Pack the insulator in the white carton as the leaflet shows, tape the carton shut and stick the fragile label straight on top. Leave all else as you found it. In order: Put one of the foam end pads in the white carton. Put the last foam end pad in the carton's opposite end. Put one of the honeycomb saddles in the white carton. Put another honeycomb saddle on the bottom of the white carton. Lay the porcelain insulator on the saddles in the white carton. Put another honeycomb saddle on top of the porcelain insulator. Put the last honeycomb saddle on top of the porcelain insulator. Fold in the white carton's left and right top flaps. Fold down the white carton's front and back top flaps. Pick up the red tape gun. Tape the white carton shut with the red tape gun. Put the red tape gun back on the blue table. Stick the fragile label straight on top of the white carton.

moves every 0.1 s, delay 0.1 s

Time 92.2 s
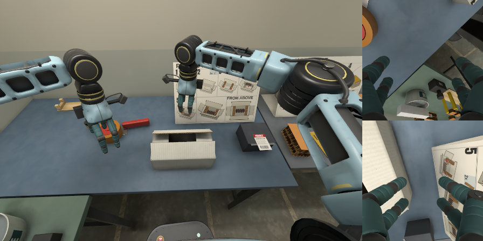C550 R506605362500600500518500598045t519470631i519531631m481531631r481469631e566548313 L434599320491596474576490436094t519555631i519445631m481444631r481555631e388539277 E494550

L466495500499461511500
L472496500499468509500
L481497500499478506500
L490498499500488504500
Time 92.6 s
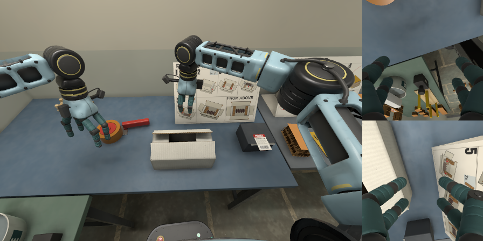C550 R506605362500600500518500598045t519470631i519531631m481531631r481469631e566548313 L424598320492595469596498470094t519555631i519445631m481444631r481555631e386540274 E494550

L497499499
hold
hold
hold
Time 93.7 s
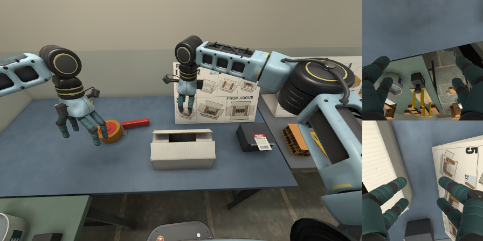C550 R506605361500600500518500598045t519470631i519531631m481531631r481469631e566548313 L423597320492595469597500474094t519555631i519445631m481444631r481555631e385540273 E494550

hold
hold
B501501504
B505504516
B509508532
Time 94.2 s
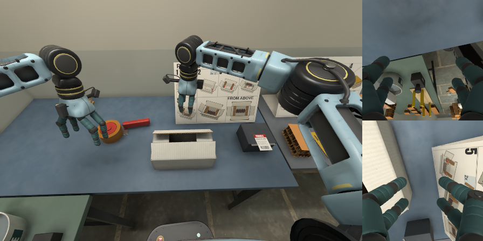C550 R506605362499600500518500598045t519470631i519531631m481531631r481469631e565548314 L423597320491595469597500474094t519555631i519445631m481444631r481555631e384540274 E494550

B513512547
B516515559
B519517566
B519517568
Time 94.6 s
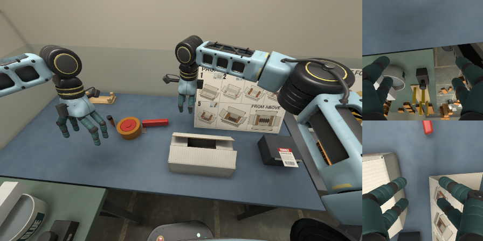C550 R506605362499600500518500598045t519470631i519531631m481531631r481469631e569548310 L423598320492595469597500474094t519555631i519445631m481444631r481555631e387540275 E494550

B518516565
B515514557
B512511546
B508508531
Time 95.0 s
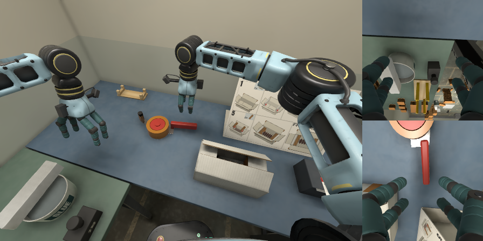C550 R506605361500600500518500598045t519470631i519531631m481531631r481469631e569548311 L423598320492595469597500474094t519555631i519445631m481444631r481555631e387540274 E494550

B504504514
hold
hold
hold
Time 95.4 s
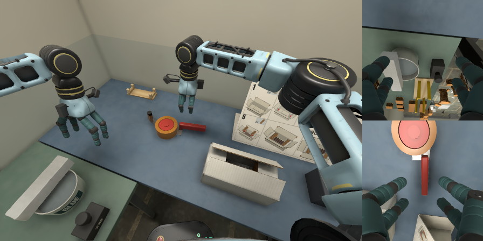C550 R506605361500600500518500598045t519470631i519531631m481531631r481469631e566548313 L423597320492595469597500474094t519555631i519445631m481444631r481555631e385540273 E494550

hold
hold
R500509500
R501520500
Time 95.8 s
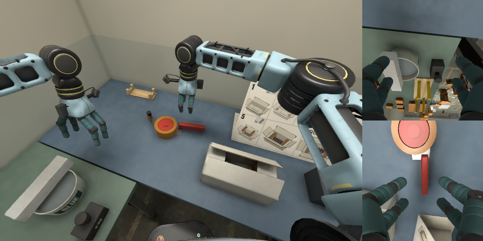C550 R506605362500600500518500598045t519470631i519531631m481531631r481469631e566548313 L423598320492595469597500474094t519555631i519445631m481444631r481555631e386540273 E494550

R501534502
R499542503
R499541503
R499534502
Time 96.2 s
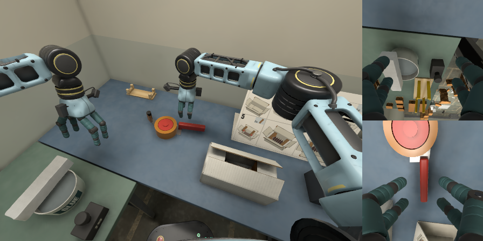C550 R505618363500600500518500598045t519470631i519531631m481531631r481469631e564554314 L423597320492595469597500474094t519555631i519445631m481444631r481555631e385540273 E494550

R500521500
hold
hold
hold
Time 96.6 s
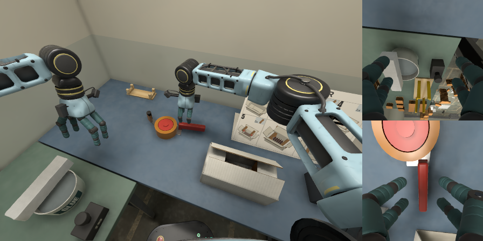C550 R505623363500600500518500598045t519470631i519531631m481531631r481469631e564557314 L423597320492595469597500474094t519555631i519445631m481444631r481555631e385540273 E494550

hold
R501508499t500503500i500495499m500495499r500504500
R501518499t500513497i500480494m500480495r500519495
R501529499t500503500i500494499m500494500r500505500e493512500
R501534499500500499500t500514497i500479494m500479494r500521494
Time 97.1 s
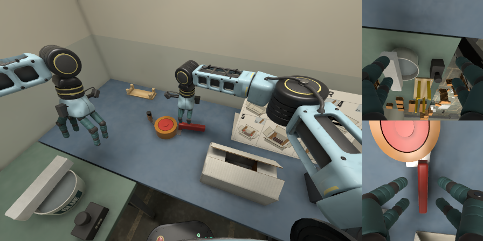C550 R505627363500600500518500598029t519476630i519522629m481522629r481478629e563559314 L423597320492595469597500474094t519555631i519445631m481444631r481555631e385540273 E494550

R501533499t500496501i500507502m500507502r500494502
R501529498t500497501i500507502
R501524499t500493502
R501520499t500503501i500498501m500498501r500502501
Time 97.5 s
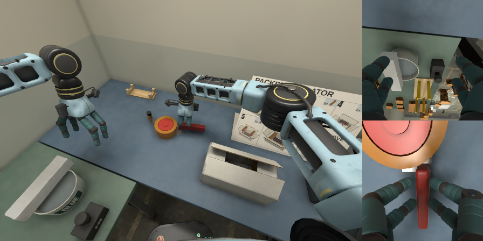C550 R505637363501600499518500598030t519476630i519522630m481522630r481478630e560564313 L423597320492595469597500474094t519555631i519445631m481444631r481555631e385540273 E494550

R501513499t500504501i500496501m500496501r500504501
Rt500505500
Rt500505500i500496500m500495500r500504500
Rt500506500i500495500m500495500r500505500
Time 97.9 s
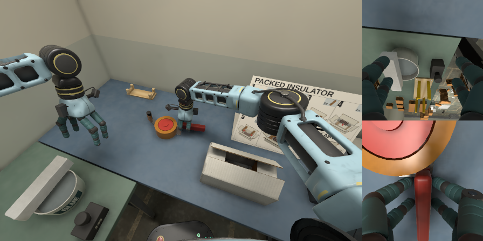C550 R505642363501600500518500598024t519479631i519520631m481520631r481480631e560566313 L423597320492595469597500474094t519555631i519445631m481444631r481555631e385540273 E494550

Ri500495500m500494500r500505500
Rt500501500i500499500m500499500r500502500
Rt500511495i500483493m500482493r500517493
Rt500522489i500467482m500467481r500533482
Rt500530482i500457469m500457469r500542470
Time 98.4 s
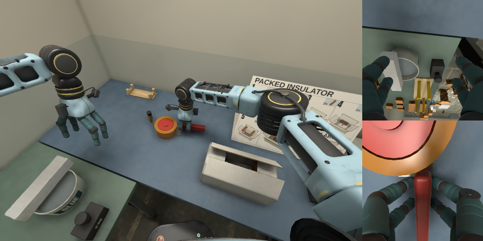C550 R505642363501600500518500598017t519484631i519517631m481517631r481483631e560566313 L423597320492595469597500474094t519555631i519445631m481444631r481555631e385540273 E494550

Ri500458470
Rt500528484
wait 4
R500497499
R500489499
R501478499
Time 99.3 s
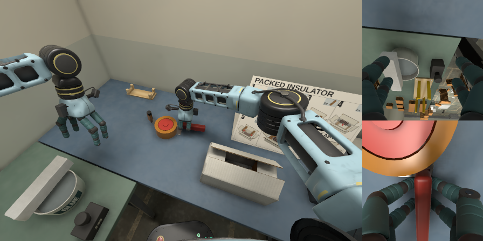C550 R505642363501600500518500598015t519485630i519516631m481516631r481484631e560565313 L423597320492595469597500474094t519555631i519445631m481444631r481555631e385540273 E494550

R503465500501500501500
R506455502503498500500e513477501
R519453510511492499500e525471500
R534457518520485496500 L503499499501500500500t500497500i500503500m500504500r500497500
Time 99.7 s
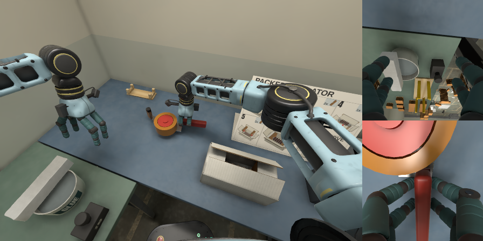C550 R506633363501600501517498598015t519485630i519516631m481516631r481485630e562561313 L423597320492595469597500474094t519555631i519445631m481444631r481555631e385540273 E494550

R544462524527479494500 L510499506504502498500t500493501i500509501m500509501r500490501
R548464525529477493500 L521499515507504496500t500497500i500503500m500503500r500497500
R547462523530476491500 L534499527513506493500t500492501i500511501m500510501r500488501
R544459520529476490500 L545499537517508490500t500502500i500498500m500498500r500502500
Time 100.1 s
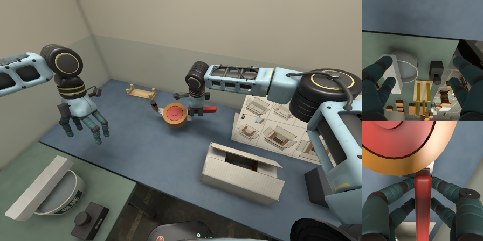C550 R520618373506594533493468594015t519485630i519516631m481516631r481485630e581550310 L427598323494596473596499472085t519551631i519450632m481449632r481550631e387539276 E494550

R540455516529476489500e545481477 L554499543521510488500t500502500m500498500
R537452513529476487500e543483475 L558499547523511486500i500495499m500496499e519500520
R534448510529477486500e541485472 L560499549525511485500
R531446507528477485500 L561500550525511485500
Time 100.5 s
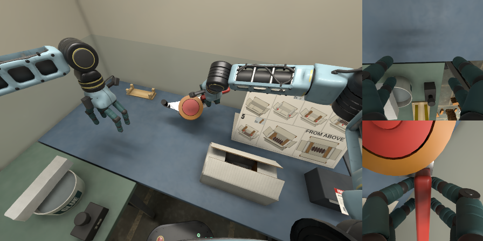C550 R534603379504577564462442572015t519485630i519516631m481516631r481485630e595544301 L444598338505600495592494461087t519552631i519448631m481449632r481551632e393539282 E494550

R528444504528478484500 L561500550525511485500
R525443501528479482500 L562500551525511485500
R522442498528480481500 L561500551525511485500
R520442494528481480500 L561500551526512485500e526514520
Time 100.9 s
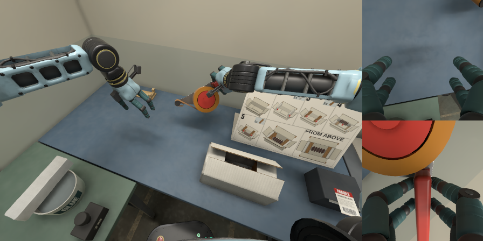C550 R543585382498552586435435538015t519485630i519516631m481516631r481485630e607543290 L465598356522595520585491448088t519552631i519448631m481448631r481552631e401543290 E494550

R517442490529482479500 L560500550526512485500
R514443486529483479500e524504465 L560501550526511485500
R511445482528485478500e522508466 L558501549525511485500
R508448480527487479500e519510468 L554501546523510486500
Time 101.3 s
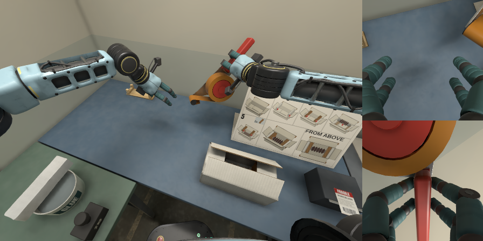C550 R548565379488523597415447502015t519485630i519516631m481516631r481485630e616545278 L485598374541582540576494435088t519552631i519448631m481448631r481552631e411549296 E494550

R505457481523489482500e515511473 L544500538520508489500
R503467484518492486500 L533500528515506491500
R501480489511495491500 L519499516510503494500
L508500507
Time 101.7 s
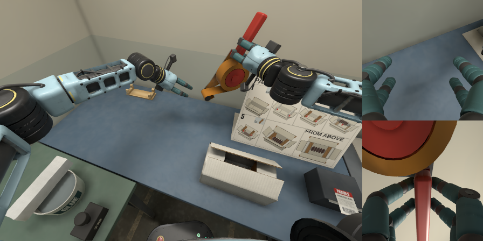C550 R550553374479503598408466482015t519485630i519516631m481516631r481485630e620548271 L499598385553568550569499428088t519552631i519448631m481448631r481552631e419554300 E494550

hold
hold
hold
hold
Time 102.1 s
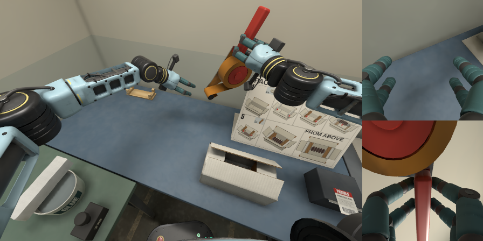C550 R550550373477500597407471478015t519485630i519516631m481516631r481485630e621549269 L502599388556564552568500427088t519552631i519448631m481448631r481552631e421556300 E494550

Rt500527485
R499498498
R498497498 L498498498
hold
R498497498 L498498497
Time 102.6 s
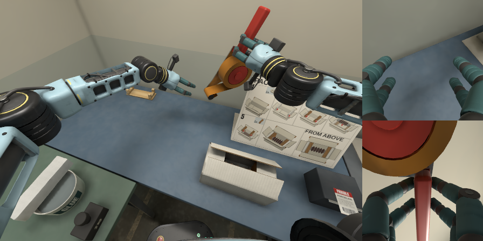C550 R550550373477500597407470478015t519485630i519516631m481516631r481484630e621549269 L501599388556564552568500427088t519552631i519448631m481448631r481552631e421556300 E494550

hold
hold
hold
B499500500
B493501497
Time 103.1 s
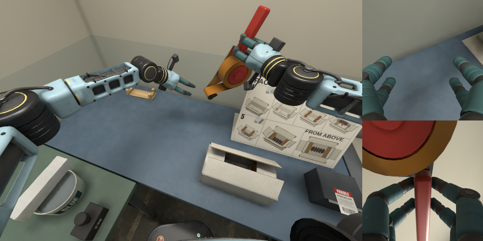C550 R550550373477500597407470478015t519485630i519516631m481516631r481484630e621548269 L501598387556564552568500427088t519552631i519448631m481448631r481552631e420556300 E494550

B482504492
L499497496 B469508487
B457511483
B448513479
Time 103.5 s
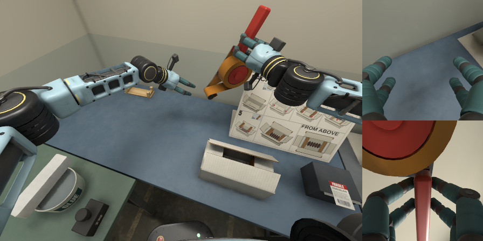C551 R550550372477500597407470479015t519485630i519516631m481516631r481485630e620548263 L501599386556565552568499427088t519552631i519448631m481448631r481552631e420555295 E494550

B442514477
B440515475
B440515475
B443514477
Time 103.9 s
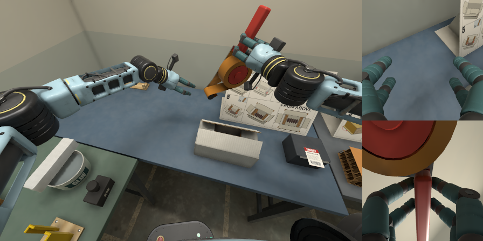C550 R550550373477500597407470478015t519485630i519516631m481516631r481485630e620548265 L501598387556564552568500427088t519552631i519448631m481448631r481552631e421556298 E494550

B449512479
B458510482
B468508487
B481505493
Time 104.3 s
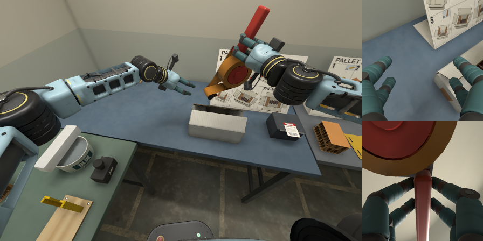C550 R550550373477500597407470478015t519485630i519516631m481516631r481485630e620548269 L501598388556564552568500427088t519552631i519448631m481448631r481552631e421556301 E494550

hold
R498500502
hold
hold
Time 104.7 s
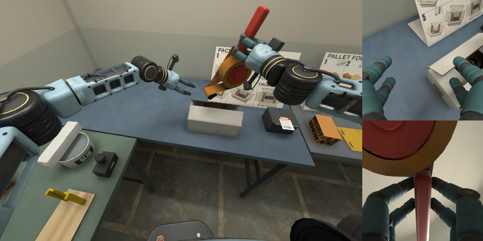C550 R550550373477500597407470479015t519485630i519516631m481516631r481484630e620548270 L501599388556565552568500427088t519552631i519448631m481448631r481552631e421556300 E494550

hold
hold
hold
hold
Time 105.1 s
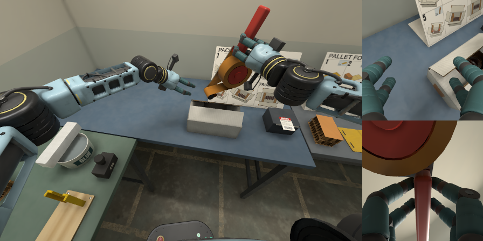C550 R550550373477500597407471478015t519485630i519516631m481516631r481485630e621548270 L501598387556564552568500427088t519552631i519448631m481448631r481552631e420556301 E494550

R499499500
R503499498500501500500
R517501496500503501500
R539506495500508503500
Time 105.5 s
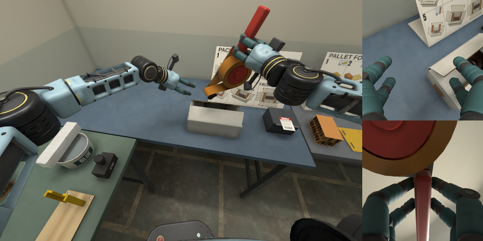C550 R550550373478500598407470479015t519485630i519516631m481516631r481484630e621549268 L501598387556564552568500427088t519552631i519448631m481448631r481552631e420556300 E494550

R566512492499513505500
R590517486499518506500
R605521476499521507500e510523432
R607520467500523507500e503516430
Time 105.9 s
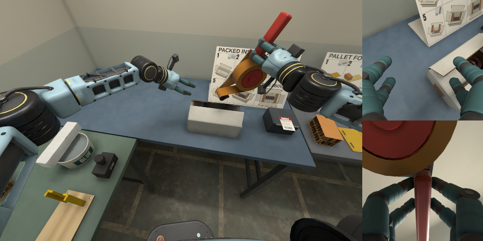C550 R569554371490500599407466490015t519485630i519516631m481516631r481484630e624555257 L501598387556564552568500427088t519552631i519448631m481448631r481552631e421556300 E494550

R596517463500522506500e499507433
R575511466501518505500e495503449
R547506475501512503500t500526486i500459469m500458469e495501468
R523502486e497500484
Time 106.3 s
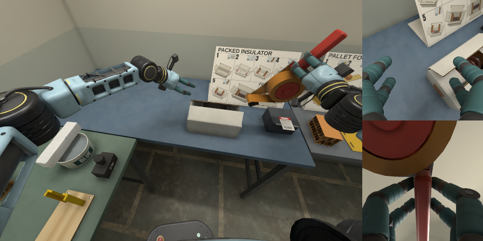C550 R604561359515500599410459514015t519485630i519516631m481516631r481485630e623560232 L501598388556564552568500427088t519552631i519448631m481448631r481552631e420556301 E494550

hold
hold
hold
hold
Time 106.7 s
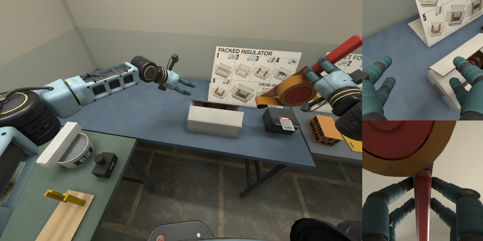C550 R608562357519500598411458517015t519485630i519516630m481515631r481484630e623560230 L501599388556564552568500427088t519552631i519448631m481448631r481552631e420556300 E494550

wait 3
R498498499
hold
hold
L509499493500502500500
R498500498 L520500487500504500500
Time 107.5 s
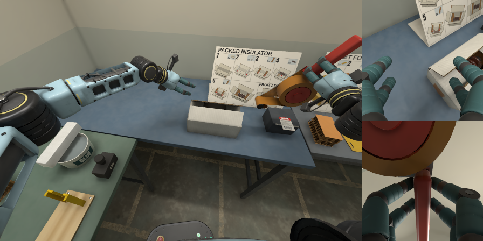C550 R608561357519500598411458517015t519485630i519516630m481515631r481484630e623560230 L501598388556564552568500427088t519552631i519448631m481448631r481552631e421556300 E494550

R498508499500500501500 L536501479500507500500
R497518499 L546503474501509500500
R497528500500500502500 L551506471501510500500
R496535500 L547511473500510500500e525506504
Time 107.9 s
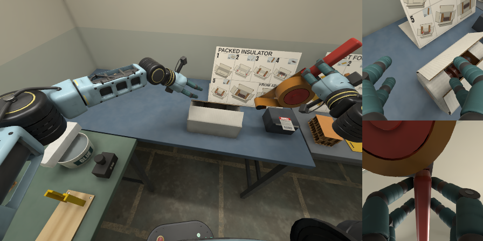C550 R608565357519500598411457517015t519485630i519516630m481515631r481484630e623560231 L513599381560564548562500422088t519552631i519448631m481448631r481552631e426557302 E494550

R495538500500500502500 L532520481500507500500e519509502
R495539500500500502500 L516527489
R495540500500500503500 L505529495
R495538500 L500526497t500495500i500506500m500506500r500495500
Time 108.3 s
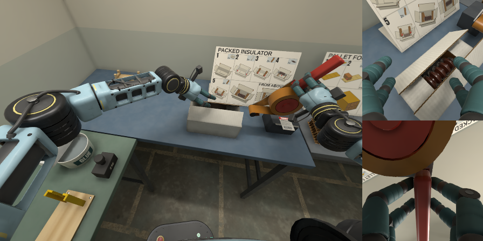C550 R606578358519500598412455517015t519485630i519516630m481515631r481484630e623562234 L524606375563565543556500417088t519552631i519448631m481448631r481552631e431560302 E494550

R495535500500500502500e503494519 L499523498t500489500i500512500m500512500r500489500
R494531500e503491523 L499521498t500489500i500513500
R493525500e502490525 L499520498t500500499i500502500m500501500r500499500
R491520501e502492522 L498520498t500492499i500514499m500515499r500485499
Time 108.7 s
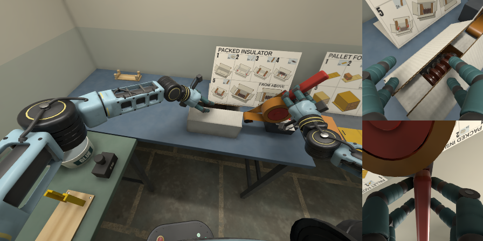C550 R605590358519500598413453517015t519484630i519516630m481515631r481484630e625560241 L524614375563564543556500417068t519542631i519458631m481456631r481545631e432564302 E494550

R488511501 L499519499t500479497i500531494m500533494r500467494
R487504501 L499519499t500466493i500548484m500549484r500450485
R486498502 L499515499t500470492i500541484m500545483r500451483
R486495502 L499509499500500500500t500514502i500480503m500483502r500514502
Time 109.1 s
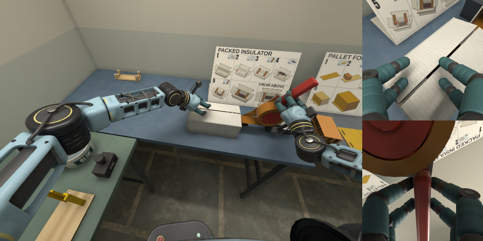C550 R602595359519500598413454517015t519484630i519515630m481516631r481485630e625559247 L524619375563564543556500417012t519519627i519490624m481487626r481516626e433567302 E494550

R485494502i500461471 L498504499i500465510m500462509r500536508
R485494501 Lt500524505m500463510r500533508
R488495502i500462473 Lm500465506r500527503
R493497502500499502500 Lm500466502r500520500
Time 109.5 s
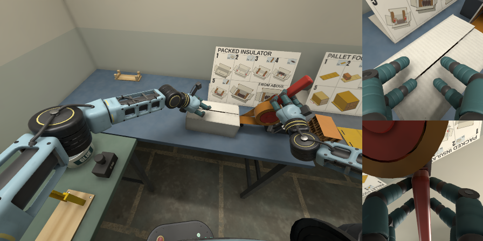C550 R598593360519500598413455517015t518483630i519514630m481516631r481485630e625559250 L524620375563564543556500417054t519537631i519466631m481479629r481531630e433568303 E494550

Lm500465501r500518500
Lm500465499r500515500
Lm500467498
Lm500471497
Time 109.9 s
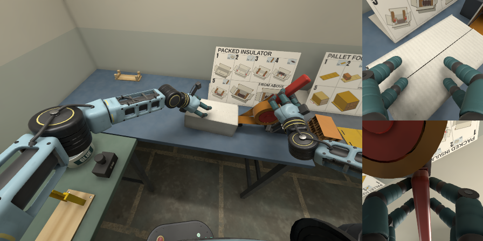C550 R597593361519501598413454517015t518483630i519514630m481515631r481484630e625559250 L524620375564564543556499417059t519538631i519462631m481463631r481545631e433568302 E494550

Lr500503501
R498499500 Lr500501501
Lm500479498r500499501
Lm500487498r500497501
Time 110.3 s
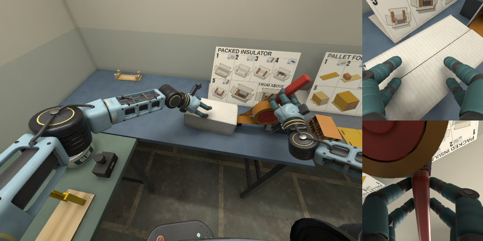C550 R597593361519501598413454517015t518483630i519514630m481515631r481484630e625559250 L524620376563564543556500417059t519538631i519462631m481447630r481548631e433568302 E494550

Lm500498500r500494501
Lm500504501r500491501
Lm500509502r500490501
Lm500513502r500488500
Lm500517503r500486500
Lm500520502r500484500
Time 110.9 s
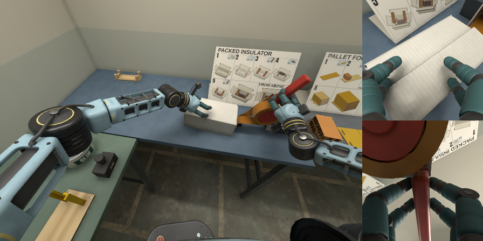C550 R597593360519501598413454517015t518483630i519514630m481516631r481484630e625559250 L524620376564564543556500417059t519538631i519462631m481445630r481547631e433568302 E494550

Lm500523502r500482500
Lm500525501r500481500
Lm500527500r500479499
Lm500527499r500479499
Lm500526498r500480499
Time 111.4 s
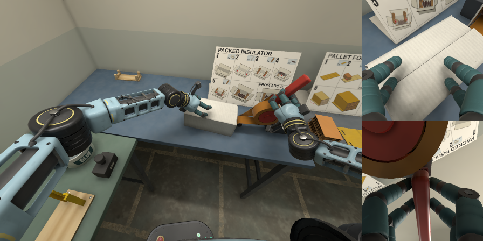C550 R597593360518501598413454517015t518483630i519514630m481515631r481484630e625559249 L524620376564564543556500417059t519538631i519462631m481457631r481539631e433568302 E494550

Lm500523498r500483499
hold
Lm500514498r500488499
L498505497500498501500m500513498r500490499
